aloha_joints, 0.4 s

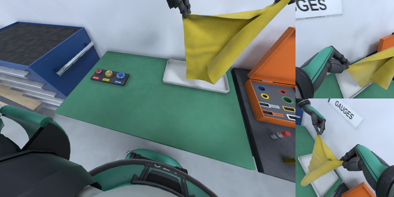R joints 88 61 -45 100 87 -70 7, 566 -222 387, 27 21 -94, 81 49 34, 0, tips 15 47 123, 25 53 127, 5 37 120, -10 43 56, -22 42 51. L joints 135 36 -120 90 115 -26 45, 620 17 334, 5 -59 -80, -97 17 -19, 0, tips 15 -40 125, 23 -48 125, 5 -48 126, -10 -43 56, -22 -42 51. Torso joints 229. Base. Head 16 49. Camera 135 22 467, 52 18 -83, 27 -96 -4
[2.351, 0.636, -2.102, 1.577, 2.012, -0.450, 0.793, 0.00, 0.015, -0.040, 0.125, 0.023, -0.048, 0.125, 0.005, -0.048, 0.126, -0.010, -0.043, 0.056, -0.022, -0.042, 0.051, 1.540, 1.057, -0.783, 1.750, 1.524, -1.225, 0.119, 0.00, 0.015, 0.047, 0.123, 0.025, 0.053, 0.127, 0.005, 0.037, 0.120, -0.010, 0.043, 0.056, -0.022, 0.042, 0.051, 0.229, 0.000, 0.000, 0.000, 0.278, 0.848]

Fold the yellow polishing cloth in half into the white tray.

[2.494, 0.542, -2.205, 1.639, 1.747, -0.508, 1.105, 0.01, 0.017, -0.059, 0.118, 0.021, -0.039, 0.121, 0.005, -0.039, 0.121, -0.010, -0.042, 0.056, -0.022, -0.042, 0.051, 1.551, 1.052, -0.862, 1.808, 1.249, -1.244, 0.415, 0.00, 0.016, 0.057, 0.119, 0.021, 0.041, 0.123, 0.005, 0.040, 0.122, -0.010, 0.044, 0.056, -0.021, 0.041, 0.052, 0.230, 0.000, 0.000, 0.000, 0.276, 0.848]
